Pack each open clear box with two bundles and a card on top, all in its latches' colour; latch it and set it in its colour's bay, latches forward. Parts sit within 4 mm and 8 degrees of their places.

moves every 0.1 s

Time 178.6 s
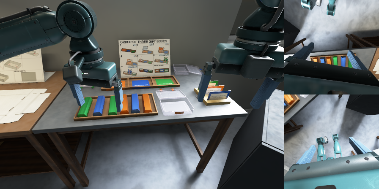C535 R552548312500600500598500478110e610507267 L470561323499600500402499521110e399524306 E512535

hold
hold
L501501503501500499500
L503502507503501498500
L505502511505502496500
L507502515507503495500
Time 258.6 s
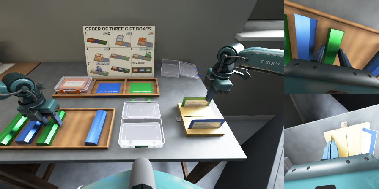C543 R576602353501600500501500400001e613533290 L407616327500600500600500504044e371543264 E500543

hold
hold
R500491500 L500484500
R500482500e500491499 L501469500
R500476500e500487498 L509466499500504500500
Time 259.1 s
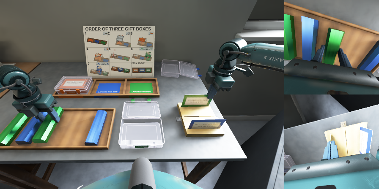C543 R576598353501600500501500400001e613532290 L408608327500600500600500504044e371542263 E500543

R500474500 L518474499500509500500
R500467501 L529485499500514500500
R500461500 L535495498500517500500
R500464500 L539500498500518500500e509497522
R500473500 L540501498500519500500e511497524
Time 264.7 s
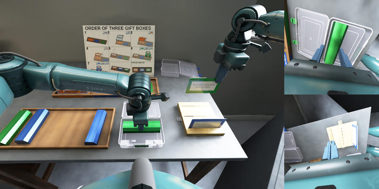C543 R576577353500600500501500400001e613523289 L498610326500599517505517402048e425541312 E500543

L479473500499485499500
L461485502498483499500
L451494504498483498500
L448499504498483498500
L446501503498483499500e456499476
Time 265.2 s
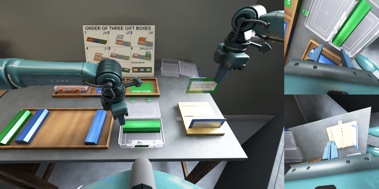C543 R576577353500600500501500400001e613523289 L476602327498599513538513408056e407538305 E500543

L445502503498484499500e459497473
L446502504498484499500
L445502504498483499500
L446501504499483499500
L446501504499483499500
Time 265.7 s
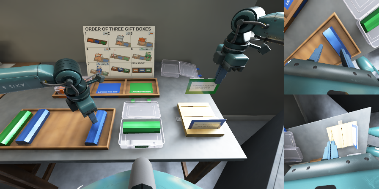C543 R576578353500600500501500400001e613523289 L450603329497599510562510422056e386539288 E500543

L446501504498483499500
L446501504498483499500
L447501504499484499500
L445501504499484499500
L446501504498483499500
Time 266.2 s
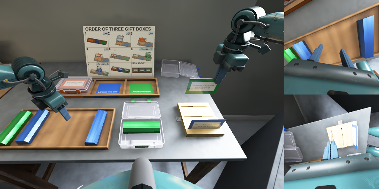C543 R576578353500600500501500400001e613523289 L418604331497600506585505447056e374540271 E500543

L447501504498483499500e490498478
L447501504499484499500e491498480
L446501504499484499500e493499483
L447501503498483499500e495501487
L447501503498483499500e497500491
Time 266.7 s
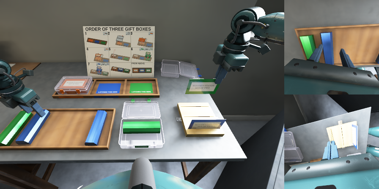C543 R576578353500600500501500400001e613523289 L392605333498600502596502473056e370540261 E500543

L447502504499483499500e498500495
L449505504499484499500
L461512503499486499500
L476518502499489499500
L489513501499494500500
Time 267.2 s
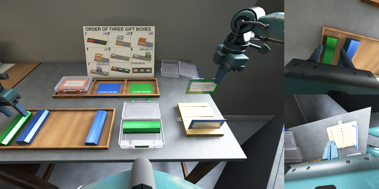C543 R576578353500600500501500400001e613523289 L369609334501600500600499500056e370541260 E500543

hold
L500500500
hold
L500500500501499500496
L501502502
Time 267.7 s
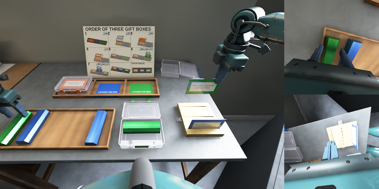C543 R576578353500600500501500400001e613523289 L368611334500600500600500503052e370541261 E500543

L502505504501500500495
L502508504
L502509502
L504506500
L506502500
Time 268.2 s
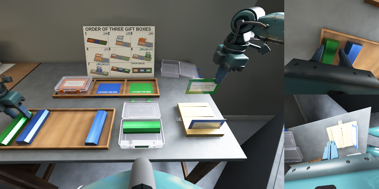C543 R576578353500600500501500400001e613523289 L370614335500600500600500502049e370542262 E500543

L503502500
L499504501
L497506501
L498506500
hold
